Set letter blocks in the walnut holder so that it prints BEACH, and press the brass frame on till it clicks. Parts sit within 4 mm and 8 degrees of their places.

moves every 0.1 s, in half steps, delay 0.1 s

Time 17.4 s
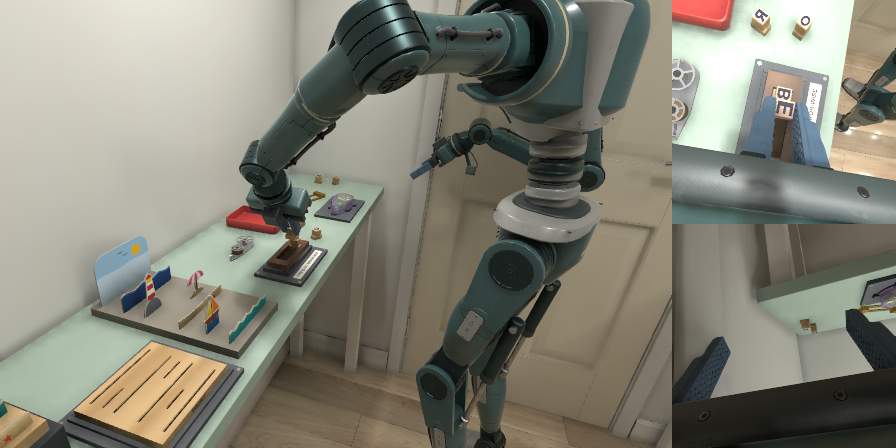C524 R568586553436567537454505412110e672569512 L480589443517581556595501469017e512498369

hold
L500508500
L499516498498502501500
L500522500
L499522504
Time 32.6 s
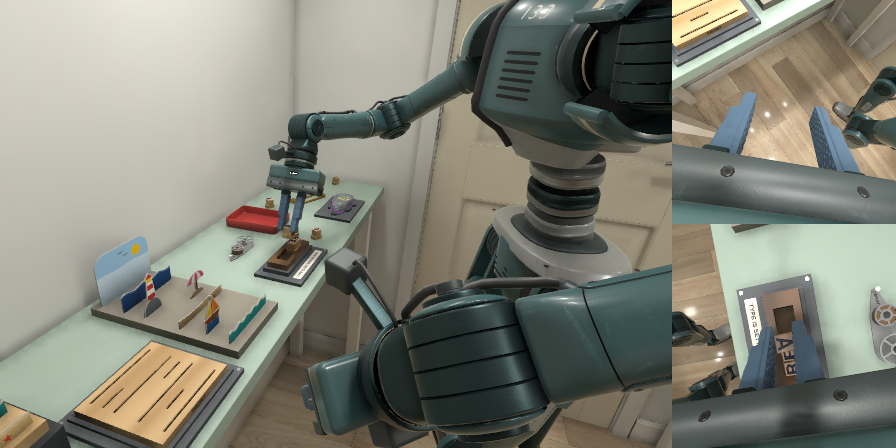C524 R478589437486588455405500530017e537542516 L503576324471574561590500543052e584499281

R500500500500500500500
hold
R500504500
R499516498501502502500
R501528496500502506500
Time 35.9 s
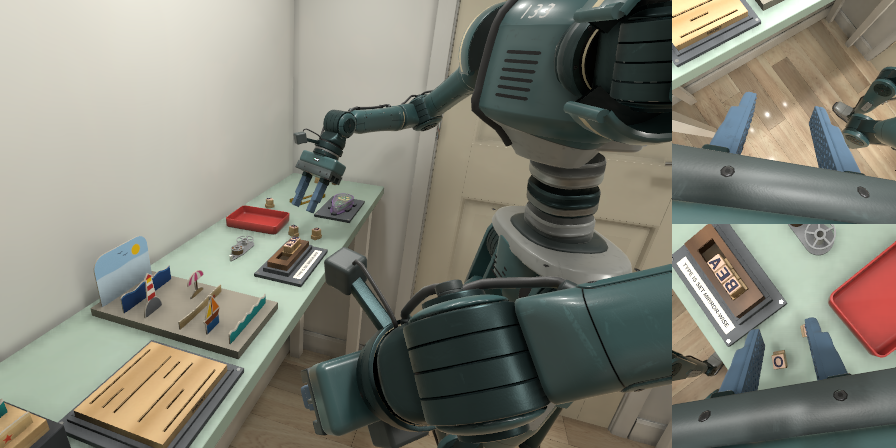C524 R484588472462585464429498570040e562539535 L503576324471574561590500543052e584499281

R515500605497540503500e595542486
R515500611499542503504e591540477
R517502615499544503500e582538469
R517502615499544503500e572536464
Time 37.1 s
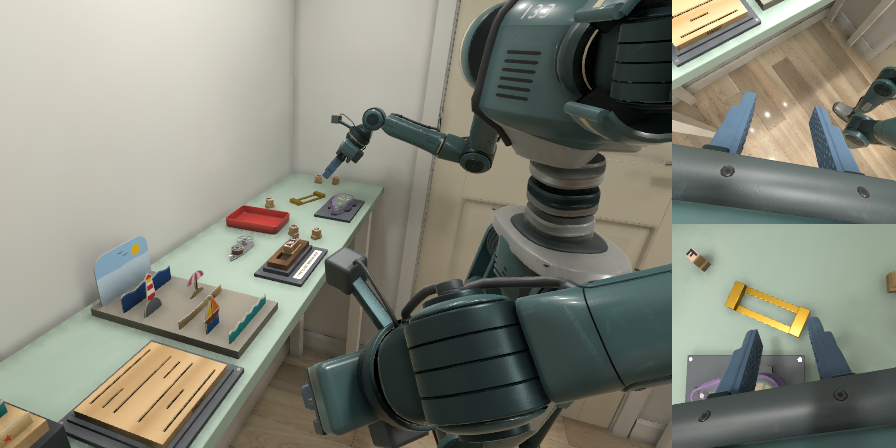C524 R496589546441580511518499598044e598561515 L503576324471574561590500543052e584499281

R514514614501544504500e457524466
R514518607501542504500e447520470
R512522595503538503500e441520470
R509526573503530503500e440518468
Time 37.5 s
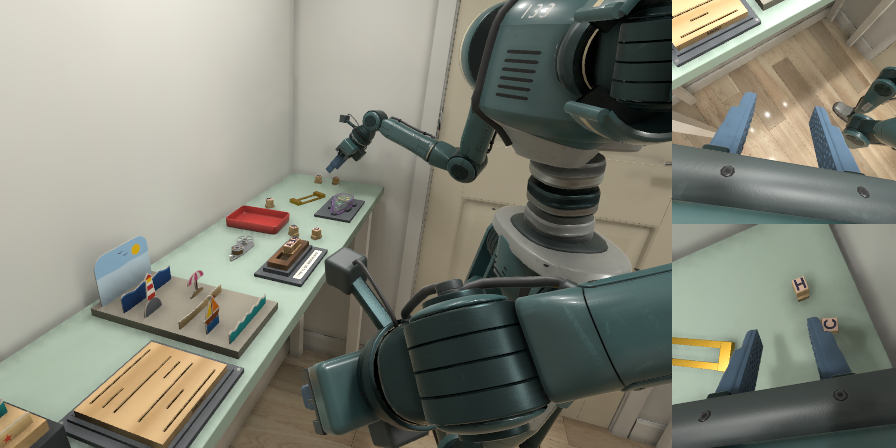C524 R501592573446578533551500586044e587567507 L503576324471574561590500543052e584499281

R504534547501520502500e449514469
R500542525501510502500e458510470
R496540508e466508469
R496530499e472508474
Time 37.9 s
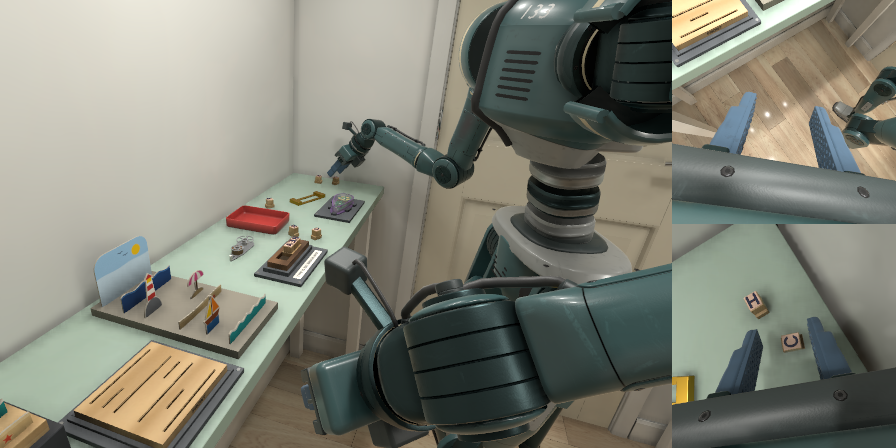C524 R503600580448577538559500581044e579569503 L503576324471574561590500543052e584499281

R497516497e482504485
hold
hold
hold
R499500504500500500486
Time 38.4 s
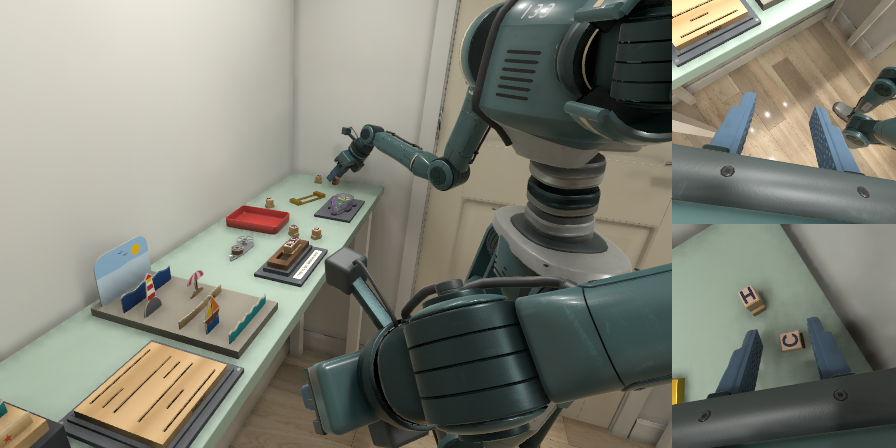C524 R502603580448577538559500581044e576570499 L503576324471574561590500543052e584499281

R501502510502500499500e489500498
hold
R501502502
hold
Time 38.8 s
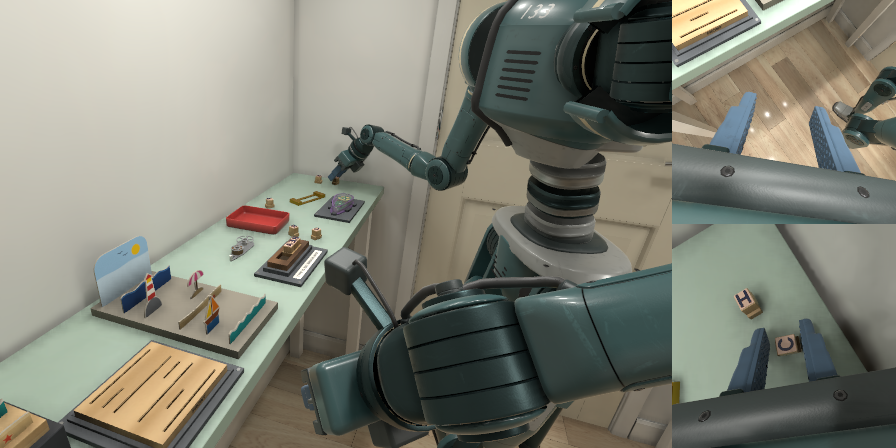C524 R502603581448576539559499581030e574570499 L503576324471574561590500543052e584499281

R500500500500500500470
hold
hold
hold
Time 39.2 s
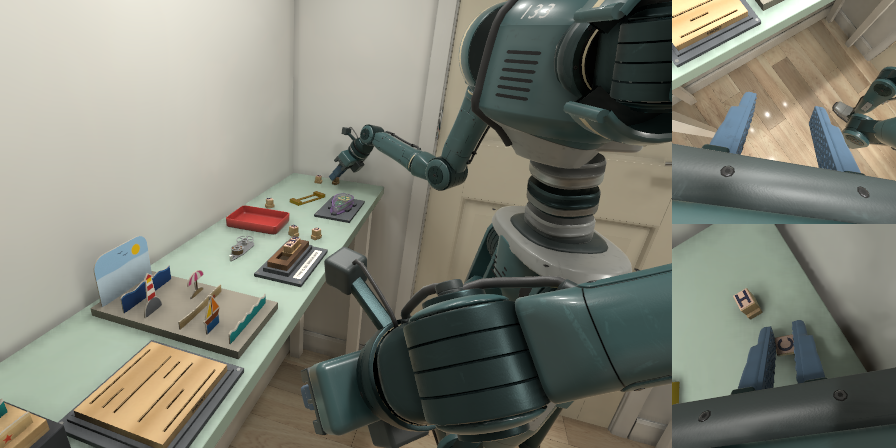C524 R502603581448576539559499581017e574570499 L503576324471574561590500543052e584499281

R500492500e492500496
R499476498e480500490
R496460482500494500500e473502478
R491454456500484500500e476506468
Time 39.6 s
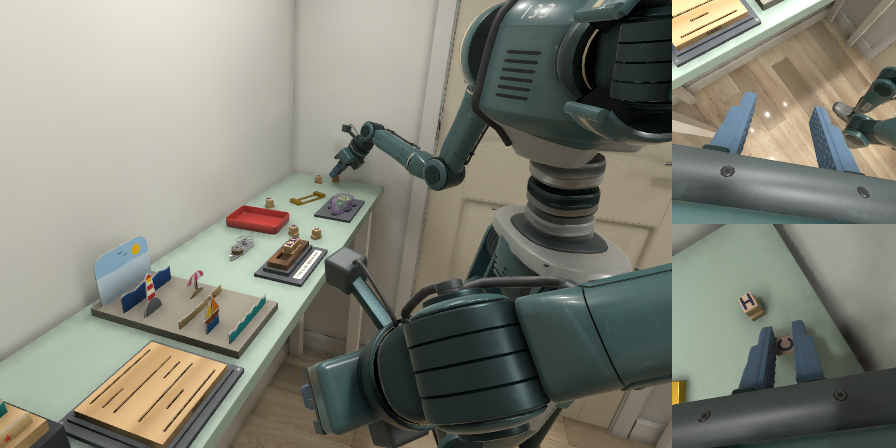C524 R502599580448576538559499581017e572570498 L503576324471574561590500543052e584499281

R489456432500474500500e494508466
R486462412500468500500e512510468
R483470402500464500500e522510471
R482478398498462501500e524510472
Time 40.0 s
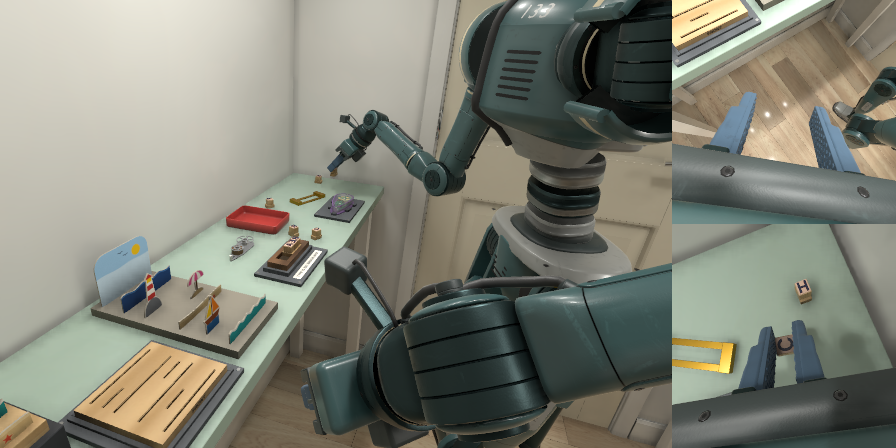C524 R500591564442577528541499591017e571571491 L503576324471574561590500543052e584499281

R483482398498462501500e523508475
R483486398500462500500e521508476
R483488398500462500500e517506477
R482490398498462501500e514504480
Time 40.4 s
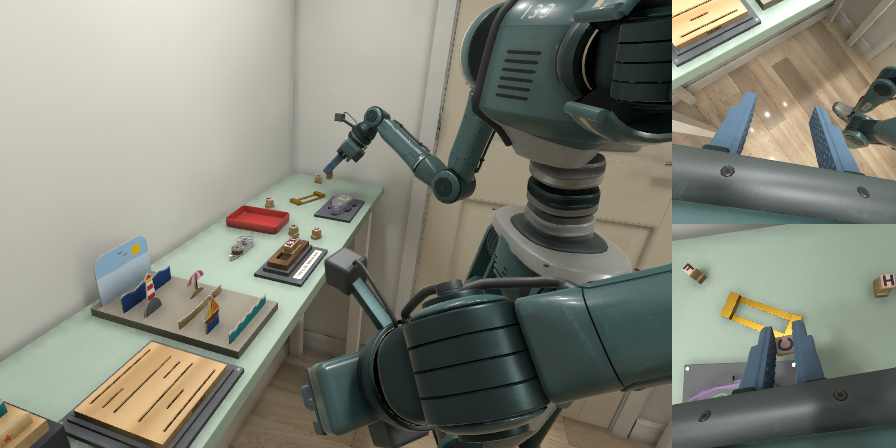C524 R496587543437577511515498599017e576573485 L503576324471574561590500543052e584499281

R482490398498462501500e512504481
R483492398500462500500e509502482
R484494400500462500500e507502483
R482494398498462501500e507502489
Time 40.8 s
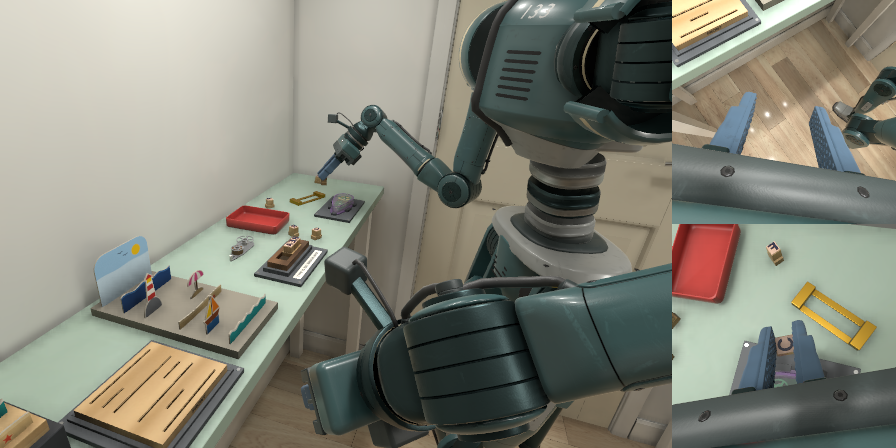C524 R492585520436577492486498599017e578574480 L503576324471574561590500543052e584499281

R482494400498464501500e508502499
R484496400500464500500e504500499
R485496402500464500500e495500493
R483498398498462501500
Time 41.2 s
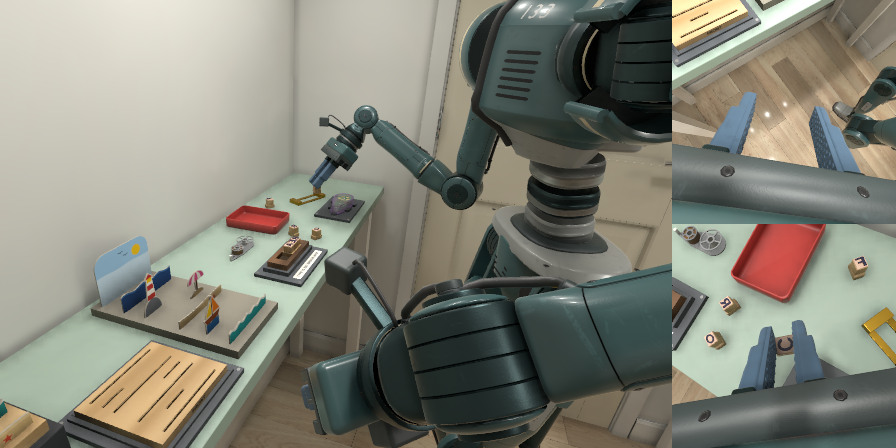C524 R488584498441577475460498591017e579574479 L503576324471574561590500543052e584499281

R482498400498462501500
R482500400500462500500
R484500400501464502500
R484502400500464500500
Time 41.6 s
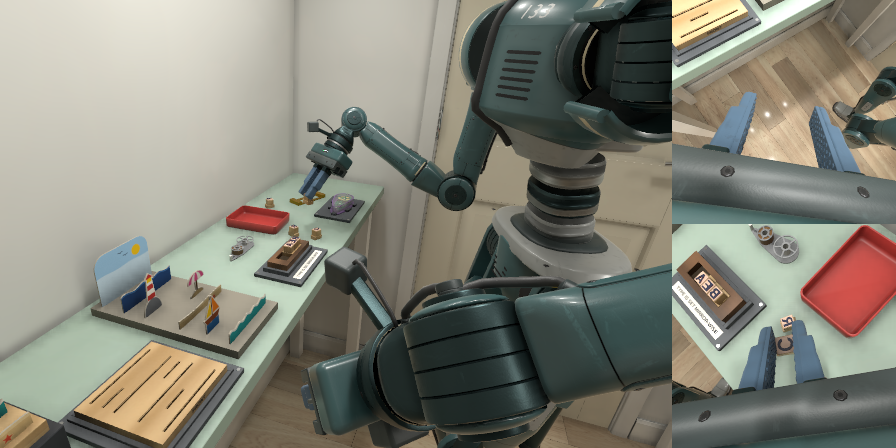C524 R483584473451576458433498574017e575574475 L503576324471574561590500543052e584499281

R484502400500464500500
R482504400498462501500
R483506402498464501500
R484508404500466500500
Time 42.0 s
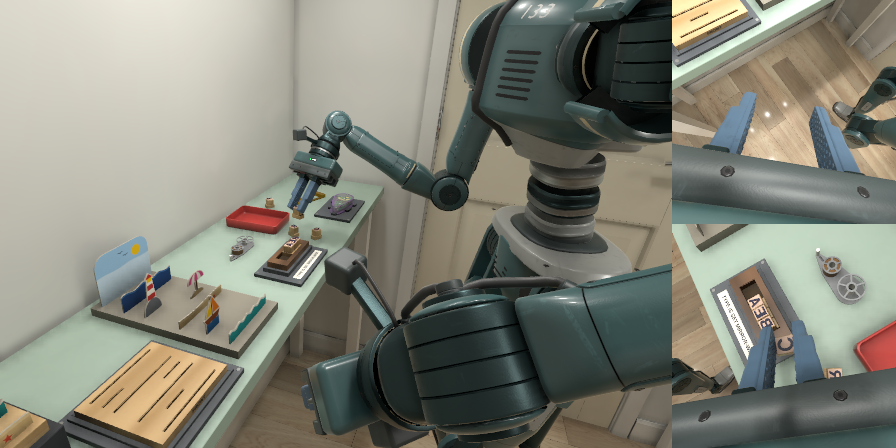C524 R480585454463576447417499556017e569573473 L503576324471574561590500543052e584499281

R487510414501468502500
R488510430501474502500
R492512448500480500500
R494514464500486500500
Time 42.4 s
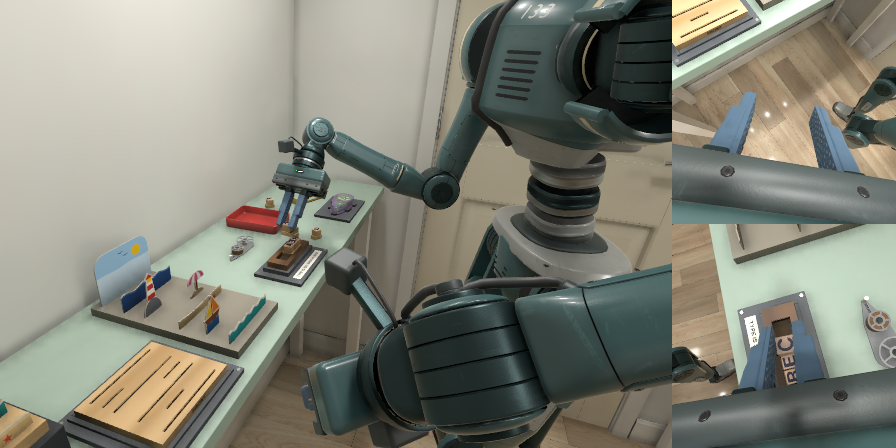C524 R477588436476576440406498535017e560571468 L503576324471574561590500543052e584499281

R497512480e492498503
R499506492498498501500
R500502500
R501500502500500500500
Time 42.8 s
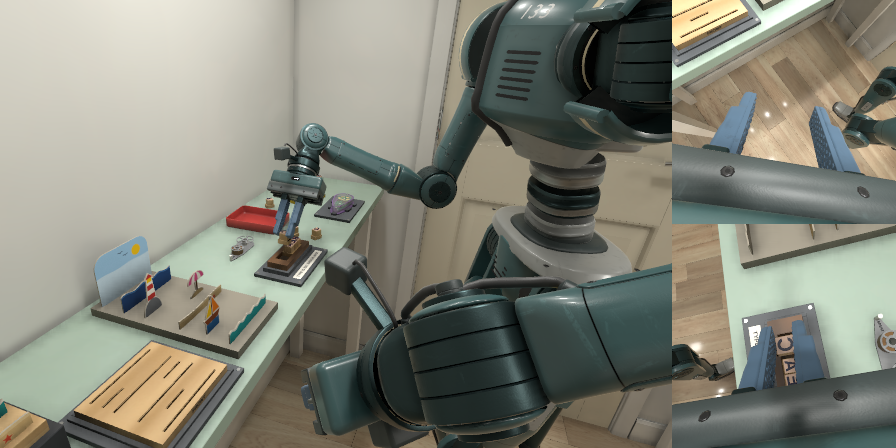C524 R476589433478576439405498531017e560570468 L503576324471574561590500543052e584499281

hold
R499506498
R499518496501500497500
R501526497
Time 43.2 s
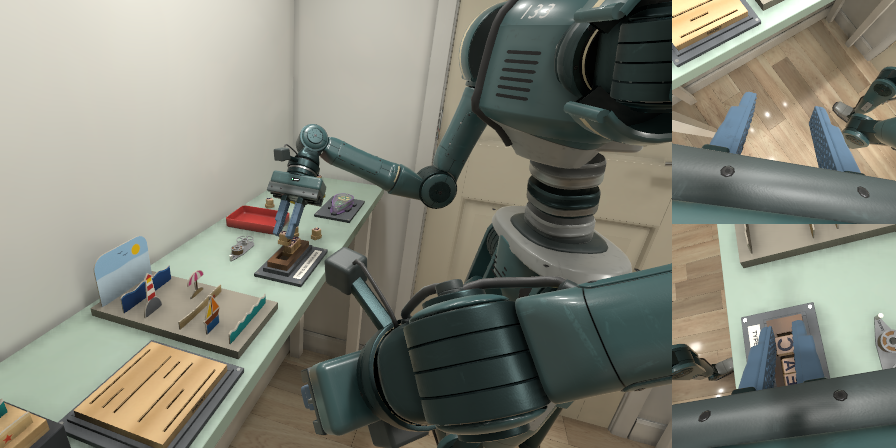C524 R476590433478576439405498532017e560570468 L503576324471574561590500543052e584499281

R501524502
R501520504
R501516504
R501514502
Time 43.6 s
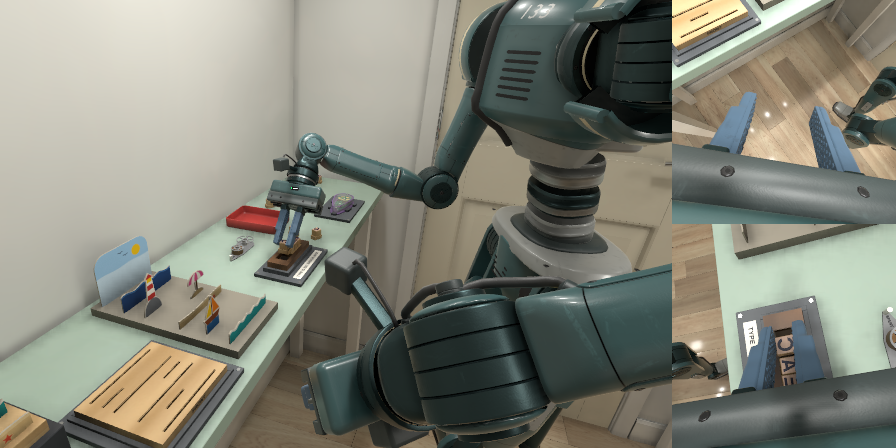C524 R476595433479577439405499531017e561571468 L503576324471574561590500543052e584499281

R501512502
R501510502
R501512502
R498508501
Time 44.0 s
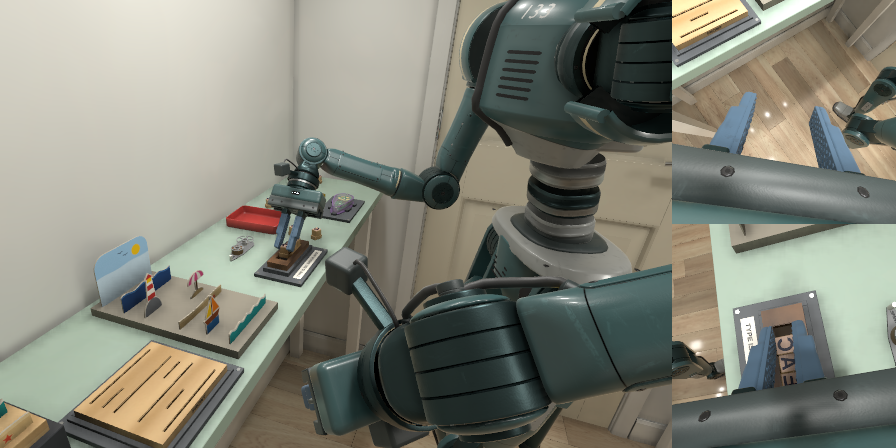C524 R477598433479577439405499531017e561571469 L503576324471574561590500543052e584499281

R500504500
hold
hold
hold
R500500500500500500515
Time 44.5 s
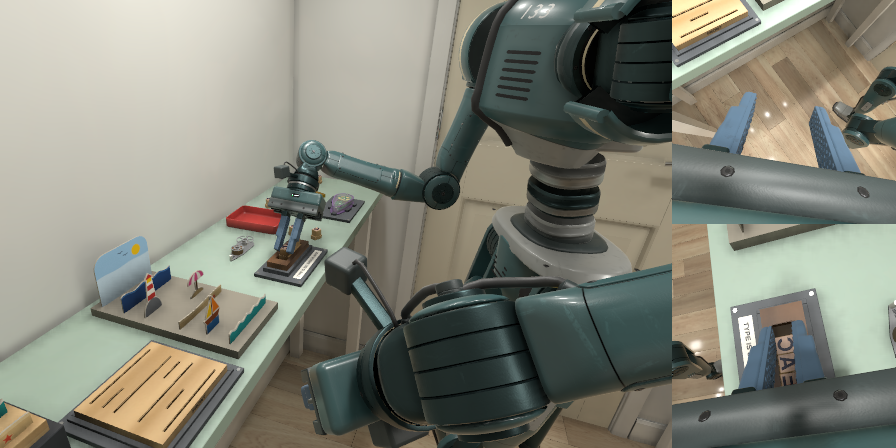C524 R477599433479577439405499531017e562571469 L503576324471574561590500543052e584499281

hold
hold
hold
R500488500
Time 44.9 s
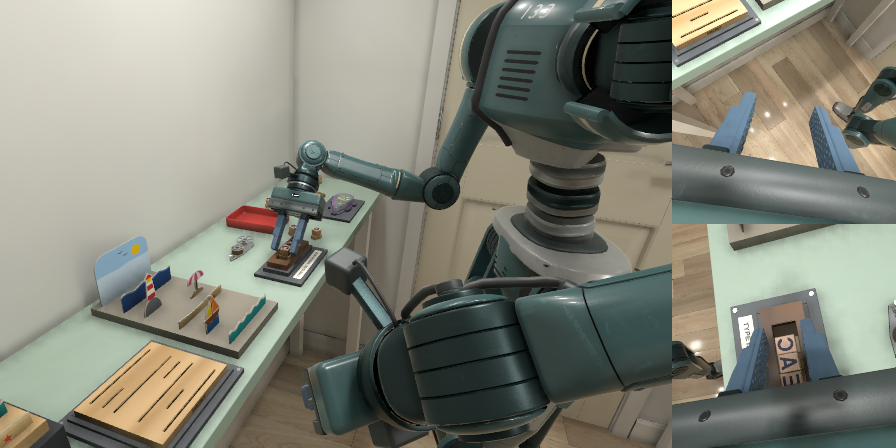C524 R477599433479577439405499531032e562571469 L503576324471574561590500543052e584499281

R501466502
R504452511500492500500
R514450529500478500500
R524456551500460500504
